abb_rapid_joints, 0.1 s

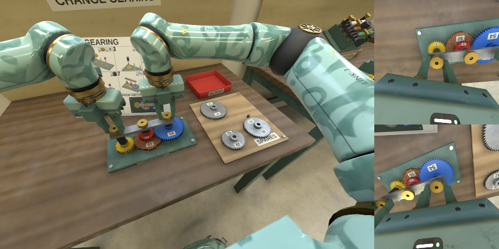R joints 115 23 -90 96 -119 113 42, 531 -73 110, -1 0 -100, -12 -99 0, 31. L joints 116 26 -92 99 -117 110 18, 529 87 109, 0 0 -100, -32 -95 0, 31. Torso joints 175. Base. Camera 218 -27 413, 62 -23 -75, -35 -94 0
T_ROB_R: MoveAbsJ [114.8,23.3,-90.0,95.9,-119.3,113.4,42.2], vmax, fine, tool0;
T_ROB_R: g_MoveTo 30.5;
T_ROB_L: MoveAbsJ [116.5,26.3,-92.2,98.7,-116.8,110.2,17.7], vmax, fine, tool0;
T_ROB_L: g_MoveTo 30.9;
Set_torso [174.8];
Set_base [0.0,0.0,0.0];

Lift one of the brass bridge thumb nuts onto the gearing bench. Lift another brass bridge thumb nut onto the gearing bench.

T_ROB_R: MoveAbsJ [117.7,23.2,-93.3,96.2,-115.2,109.7,12.4], vmax, fine, tool0;
T_ROB_R: g_MoveTo 25.8;
T_ROB_L: MoveAbsJ [114.0,26.4,-89.1,98.7,-120.5,113.6,47.8], vmax, fine, tool0;
T_ROB_L: g_MoveTo 25.0;
